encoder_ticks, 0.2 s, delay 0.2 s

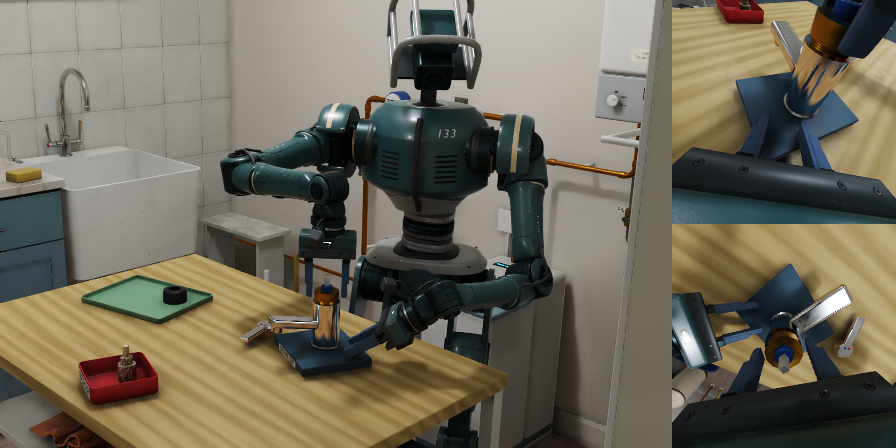R joints 83 27 -81 86 -97 96 45, 503 -106 140, 0 -1 -100, 24 -97 1, 58. L joints 36 10 -35 74 -104 67 -61, 522 -44 36, 8 -84 -54, -100 -9 0, 40. Torso joints 427. Base. Camera 2095 343 753, -93 -25 -28, -27 96 2
2993,2351,1126,3031,948,3139,2561,58,2463,2165,1645,2890,863,2811,1359,40,427,0,0,2048

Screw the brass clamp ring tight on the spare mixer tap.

3004,2350,1110,3025,958,3130,2022,58,2460,2164,1632,2872,844,2809,1354,40,426,0,0,2048
